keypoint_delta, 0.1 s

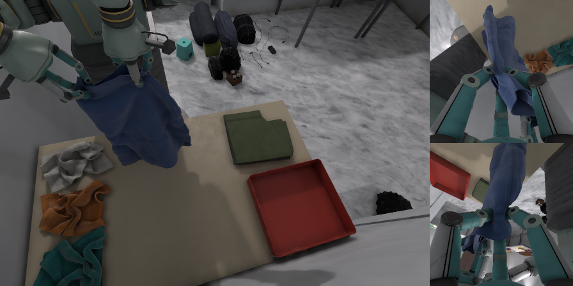R -283 398 333, 46 88 13, -27 0 96, 7, tips 0 -20 143, 10 -1 147, -5 -2 147. L -166 398 366, -4 100 -1, 27 0 -96, 2, tips 0 10 148, 7 -5 149, -7 -5 148. Base. Camera 897, 4 90 44, 100 -5 0

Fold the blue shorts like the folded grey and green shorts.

R500499499504500481493500519t500518491i465487471m534485469 L501499500509499465490499534t500471480i465521467m533520470
